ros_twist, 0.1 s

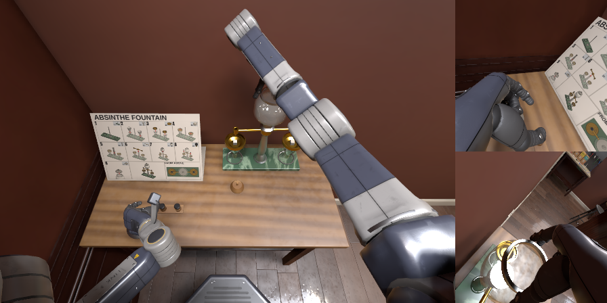R 660 -147 390, 1 0 -100, 9 -100 0, 96, tips 15 -10 124, 24 104 125, 6 105 125, -10 40 64, -22 39 57. L 372 263 175, 71 0 -71, 0 -100 0, 26, tips 15 -18 124, 15 -75 126, 6 -44 74, -10 -40 66, -22 -39 60. Base. Head 0 54. Camera 107 1 835, 59 0 -81, 0 -100 0

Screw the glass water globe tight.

right_twist: {linear: {x: 0.002, y: -0.006, z: -0.003}, angular: {x: 0.00, y: 0.04, z: 0.26}}
right_gripper: {position: 0.096}
right_thumb: {thumb_x: 0.000, thumb_y: 0.000, thumb_z: 0.000}
right_index: {index_x: 0.000, index_y: 0.000, index_z: 0.000}
right_middle: {middle_x: 0.000, middle_y: 0.000, middle_z: 0.000}
right_ring: {ring_x: 0.000, ring_y: 0.000, ring_z: 0.000}
right_little: {little_x: 0.000, little_y: 0.000, little_z: 0.010}
left_twist: {linear: {x: 0.000, y: 0.000, z: 0.000}, angular: {x: 0.00, y: 0.00, z: 0.00}}
left_gripper: {position: 0.026}
left_thumb: {thumb_x: 0.000, thumb_y: 0.000, thumb_z: 0.000}
left_index: {index_x: 0.000, index_y: 0.000, index_z: 0.000}
left_middle: {middle_x: 0.000, middle_y: 0.000, middle_z: 0.000}
left_ring: {ring_x: 0.000, ring_y: 0.000, ring_z: 0.000}
left_little: {little_x: 0.000, little_y: 0.000, little_z: 0.000}
cmd_vel: {linear: {x: 0.000, y: 0.000}, angular: {z: 0.00}}
head: {pan: 0.00, tilt: 0.00}
